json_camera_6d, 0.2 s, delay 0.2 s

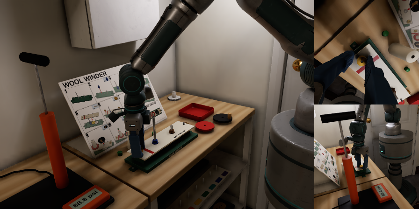R -59 143 879, 7 88 47, 11 -48 87, 34. Base. Camera 517, -6 -93 -37
{"arm": {"position": [-0.059, 0.143, 0.879], "rotation": [-0.992, 0.004, 0.129, 0.111, -0.479, 0.871], "gripper": 0.034}, "base": [0.000, 0.000, 0.000]}

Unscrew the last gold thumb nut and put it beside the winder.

{"arm": {"position": [-0.057, 0.142, 0.880], "rotation": [-0.961, -0.054, 0.271, 0.262, -0.484, 0.835], "gripper": 0.034}, "base": [0.000, 0.000, 0.000]}
